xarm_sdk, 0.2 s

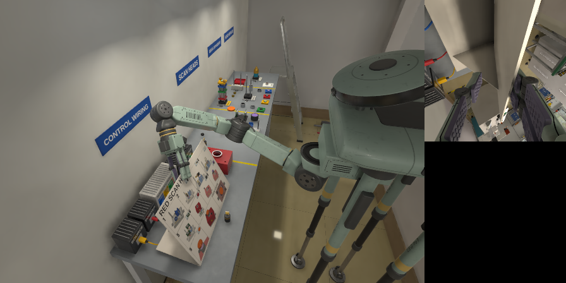R 699 212 1088, -44 50 -75, -87 -1 50, 40. Base. Camera 376 703 1672, 29 -74 -61, -95 -32 -5
arm.set_servo_cartesian([699.3, 212.0, 1088.4, 146.3, 25.6, -105.6])
arm.set_gripper_position(285)
base.move(0.0, 0.0, 0.0)

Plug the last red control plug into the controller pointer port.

arm.set_servo_cartesian([704.3, 206.9, 1096.4, 147.9, 26.0, -105.4])
base.move(-0.1, 0.0, 0.0)
